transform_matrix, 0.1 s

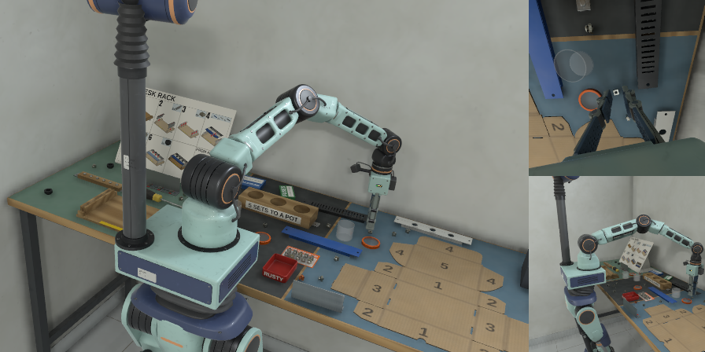R 611 -281 44, -1 0 -100, 98 21 -1, 24. Base. Camera -979 -529 962, 83 33 -45, 41 -91 9
matrix: -0.213 0.977 -0.008 0.611 0.977 0.213 -0.004 -0.281 -0.002 -0.009 -1.000 0.044; gripper: 0.024
base: 0.000 0.000 0.000

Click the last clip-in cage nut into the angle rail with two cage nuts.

matrix: -0.212 0.977 -0.003 0.610 0.977 0.212 -0.005 -0.282 -0.004 -0.004 -1.000 0.042
